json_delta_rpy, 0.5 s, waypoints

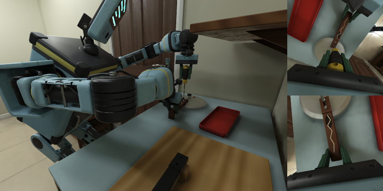R 538 66 43, 20 42 -88, 91 -42 0, 32. L 595 191 199, 0 1 -100, -98 21 0, 33. Base. Camera 540 -568 349, -23 91 -33, 97 24 -3

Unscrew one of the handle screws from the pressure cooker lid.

{"right": {"position": {"x": 0.0, "y": 0.1, "z": -0.1}, "rotation": {"roll": 0.0, "pitch": 0.0, "yaw": 0.1}, "grip": 0.00}, "left": {"position": {"x": -0.1, "y": -0.5, "z": -0.1}, "rotation": {"roll": -0.7, "pitch": 0.4, "yaw": -67.3}, "grip": 0.00}, "base": {"forward": -0.1, "left": 0.0, "turn_left": 0.0}}
